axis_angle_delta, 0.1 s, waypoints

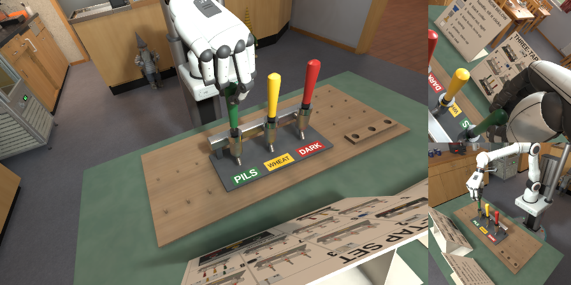R 646 -113 274, 0 0 -100, 94 35 0, 18, tips 21 46 176, 33 86 179, 8 85 178, -15 61 79, -31 60 72. Base. Camera 1019 -262 518, -69 16 -70, 36 92 -14

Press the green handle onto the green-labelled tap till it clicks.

position: 0.0 0.0 0.0; rotation: -0.29 -0.31 0.90 0.7; gripper: 0.4; thumb: 0.5 3.4 -1.2; index: -0.4 -2.1 -0.8; middle: -0.1 -1.5 -0.7; ring: 0.0 0.0 0.0; little: 0.1 -0.1 0.1
base: 0.0 0.1 0.0
